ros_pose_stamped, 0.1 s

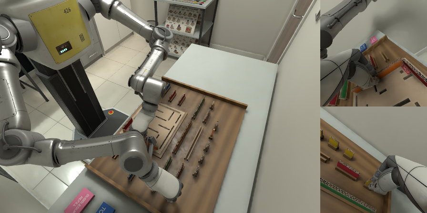R 793 -274 47, 0 0 -100, 100 0 0, 0, tips 17 43 134, 18 59 135, 7 49 68, -11 47 60. L 580 -152 53, 0 -8 -100, -1 100 -8, 0, tips 17 -41 134, 18 -60 135, 7 -49 68, -11 -47 61. Base. Camera 865 -427 698, -35 55 -76, 86 50 -3
right_pose: {position: {x: 0.7927, y: -0.2744, z: 0.0467}, orientation: {x: -0.707, y: -0.707, z: -0.002, w: 0.000}}
right_gripper: {position: 0.0000}
right_thumb: {thumb_x: 0.0172, thumb_y: 0.0426, thumb_z: 0.1344}
right_index: {index_x: 0.0175, index_y: 0.0591, index_z: 0.1351}
right_middle: {middle_x: 0.0070, middle_y: 0.0487, middle_z: 0.0678}
right_ring: {ring_x: -0.0111, ring_y: 0.0470, ring_z: 0.0603}
left_pose: {position: {x: 0.5802, y: -0.1525, z: 0.0532}, orientation: {x: 0.005, y: -0.999, z: 0.039, w: 0.000}}
left_gripper: {position: 0.0000}
left_thumb: {thumb_x: 0.0169, thumb_y: -0.0409, thumb_z: 0.1341}
left_index: {index_x: 0.0177, index_y: -0.0604, index_z: 0.1354}
left_middle: {middle_x: 0.0068, middle_y: -0.0487, middle_z: 0.0684}
left_ring: {ring_x: -0.0111, ring_y: -0.0468, ring_z: 0.0605}
base: {forward: 0.0000, left: 0.0000, turn_left: 0.000}

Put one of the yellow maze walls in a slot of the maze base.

right_pose: {position: {x: 0.7923, y: -0.2747, z: 0.0552}, orientation: {x: -0.704, y: -0.710, z: -0.002, w: 0.001}}
right_thumb: {thumb_x: 0.0172, thumb_y: 0.0546, thumb_z: 0.1303}
right_index: {index_x: 0.0195, index_y: 0.0474, index_z: 0.1312}
right_middle: {middle_x: 0.0070, middle_y: 0.0486, middle_z: 0.0676}
right_ring: {ring_x: -0.0111, ring_y: 0.0471, ring_z: 0.0603}
left_pose: {position: {x: 0.5803, y: -0.1526, z: 0.0527}, orientation: {x: 0.005, y: -0.999, z: 0.039, w: 0.000}}
left_thumb: {thumb_x: 0.0170, thumb_y: -0.0402, thumb_z: 0.1342}
left_index: {index_x: 0.0177, index_y: -0.0613, index_z: 0.1354}
left_middle: {middle_x: 0.0068, middle_y: -0.0487, middle_z: 0.0682}
left_ring: {ring_x: -0.0111, ring_y: -0.0469, ring_z: 0.0605}
base: {forward: -0.0001, left: 0.0001, turn_left: 0.000}
